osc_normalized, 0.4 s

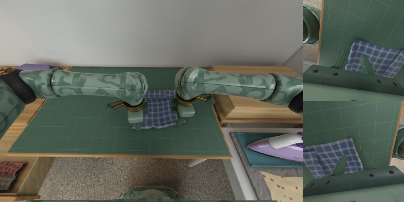R 428 -114 855, 1 1 -100, -100 -10 -1, 43. L 406 56 852, 0 -1 -100, 100 10 0, 44. Base. Head 0 52. Camera 176 0 1284, 62 0 -78, 0 -100 0

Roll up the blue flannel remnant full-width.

[0.009, -0.002, -0.154, -0.009, 0.005, 0.000, 0.27, -0.007, -0.001, -0.166, 0.000, 0.000, 0.000, 0.28, 0.000, 0.000, 0.000, 0.000, 0.000]
